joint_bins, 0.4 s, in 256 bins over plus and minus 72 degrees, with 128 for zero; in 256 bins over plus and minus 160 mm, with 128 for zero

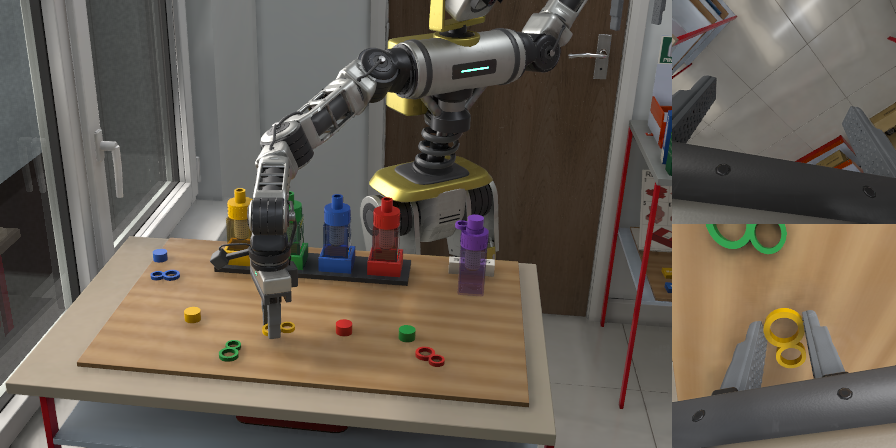R joints 50 64 -37 43 -113 88 74, 415 -636 45, 0 -1 -100, -98 20 0, 32. L joints 9 138 25 104 -33 104 -151, 277 293 455, 0 0 -100, 0 100 0, 110. Torso joints 476. Base. Camera 1627 -1169 847, -80 43 -42, 48 88 0

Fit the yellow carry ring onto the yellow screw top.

97 165 134 175 162 125 103 65 128 128 128 128 128 128 128 255 128 128 128 128
